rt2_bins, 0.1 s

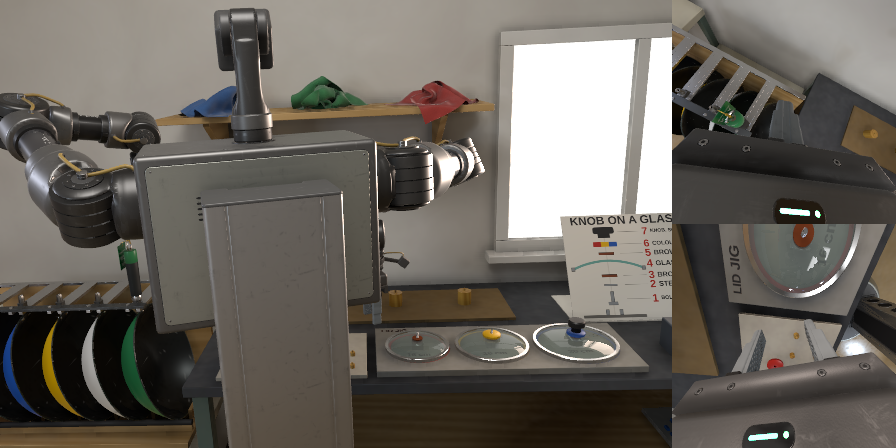R 396 -292 907, 0 0 -100, -100 -6 0, 55. L 632 201 1168, 70 1 -71, 1 -100 0, 0. Base. Camera -861 87 1497, 94 -22 -26, -24 -97 -5

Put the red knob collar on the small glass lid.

0 134 145 127 128 128 128 127 128 128 128 128 128 128 254 128 128 128
